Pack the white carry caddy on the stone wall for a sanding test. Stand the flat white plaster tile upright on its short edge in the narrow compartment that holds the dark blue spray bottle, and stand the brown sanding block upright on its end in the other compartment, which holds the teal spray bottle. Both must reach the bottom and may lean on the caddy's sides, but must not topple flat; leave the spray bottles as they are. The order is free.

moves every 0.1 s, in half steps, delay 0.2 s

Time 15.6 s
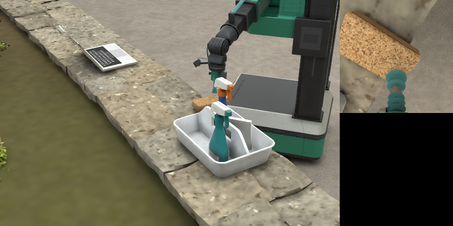C530 R539732695493599488535514593040e556678722

R497524497516500488500
R499528498515500490500
R501528498510500495500
R501522498505500497500
R500514500
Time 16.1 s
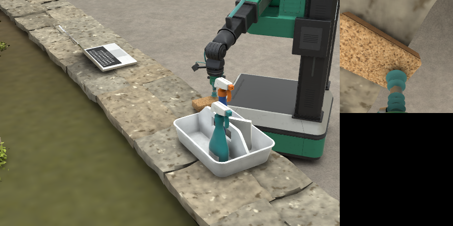C530 R539737695500600499535501594000e552683716

hold
hold
R498492499
R497474495499502498500
R492454483495510488500
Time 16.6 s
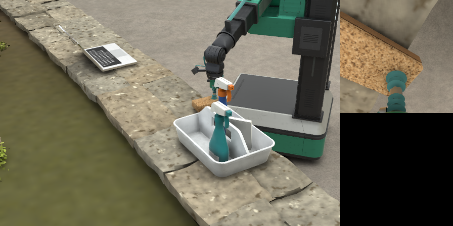C530 R539738695500600500535500594000e551684715

R484442470492518479500
R478448460489522474500
R479458458490522472500
R477462458488522471500
R477464458488522471500
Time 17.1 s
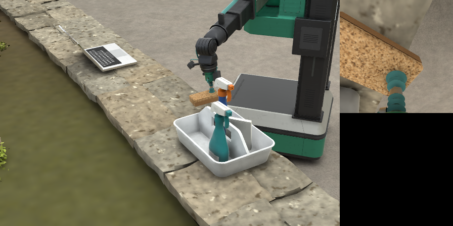C530 R535726687517598492548499588000e541674711

R477464458488524471500
R479466458488522471500
R478468460488522471500
R476468460488522469500
R476468460488522469500
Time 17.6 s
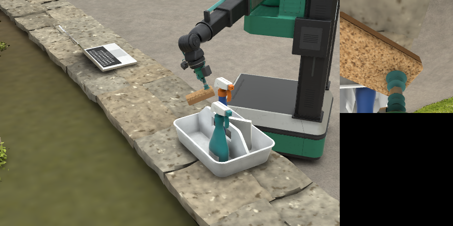C530 R529717675540588474565492575000e526671707

R477468458488522469500
R479468458490522472500
R476468460490522472500
R476468460488522469500
R478470460488522469500
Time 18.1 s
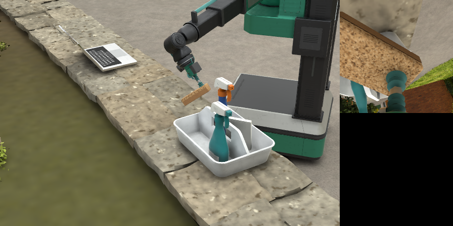C530 R523709665554573458575481564000e514670704

R477470458488522471500
R476470460488520471500
R476472460488520469500
R478474460488522469500
R480478461490522470500
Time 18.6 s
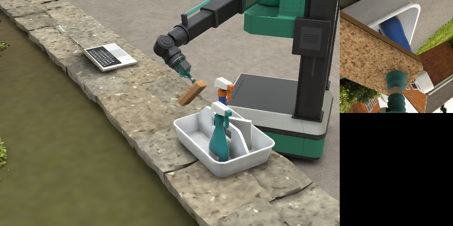C530 R517701655561552441579467552000e505673702

R482480461490520470500
R482486461488520469500
R485490460488520469500
R490498464490520470500
R492502464491520468500
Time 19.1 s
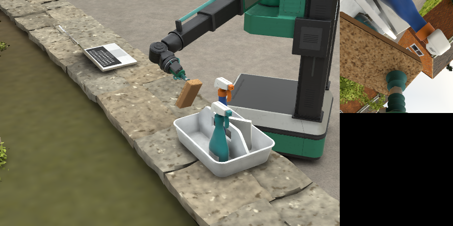C530 R512697643559527424575448540000e500679699

R495508469490520470500
R496514472491520468500
R500518477492518471500
R501520484493516475500
R500512492496510486500
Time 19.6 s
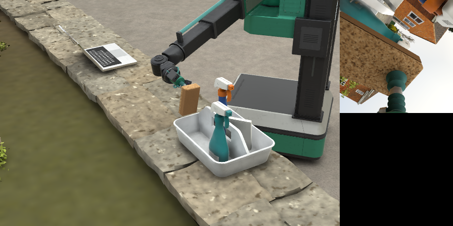C530 R511700637551507414566433534000e503690696

hold
hold
hold
R502534501
R504566501
R502584501498500501500
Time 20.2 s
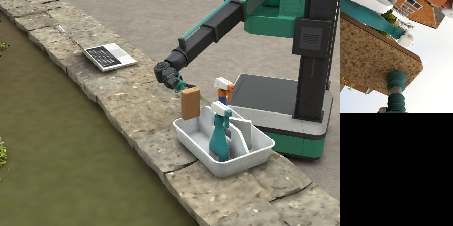C530 R512703636547502412563429532000e505696696

R502580501
R500562500
R500542500
R500522500
R500516500500500500530
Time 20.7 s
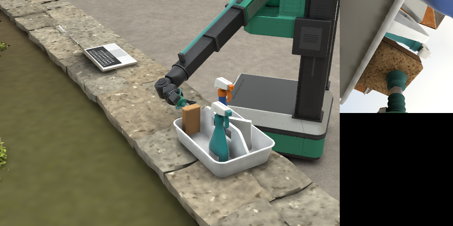C530 R512721636547501412563430533000e504712696

hold
hold
hold
hold
hold
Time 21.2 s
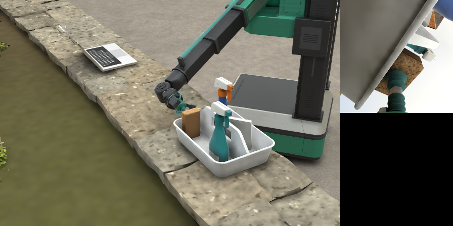C530 R512723636547501412563430533040e504714696

hold
hold
R495492511
R489482522502500501500
R482464534507500504500
R477446543512500508500
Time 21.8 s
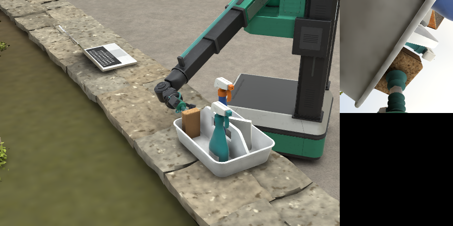C530 R511721638547502412563430533040e504712698

R476428545520500510500
R480422538523498513500
R482418532527500514500
R483420528527500514500
R486428525525500514500
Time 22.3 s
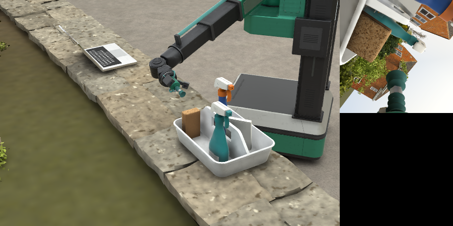C530 R505701648546525415571432519040e500687706

R487440521521500513500
R494462515514500508500
hold
hold
hold
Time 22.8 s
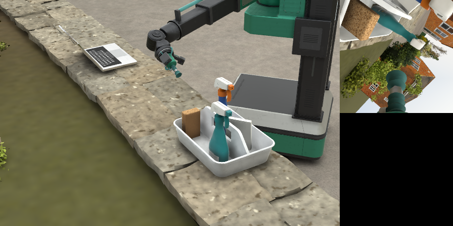C530 R503691652544539419576436510040e500669709

hold
hold
hold
hold
hold
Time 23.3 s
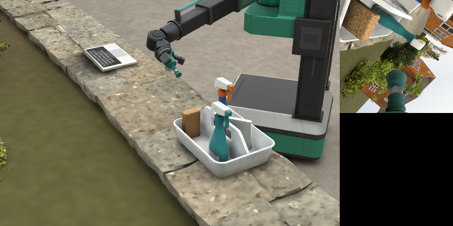C530 R503691652544539419576436510040e500669709

hold
hold
hold
hold
hold
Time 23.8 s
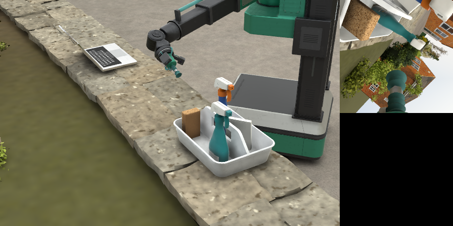C530 R503691652544539419576436510040e500669709

done
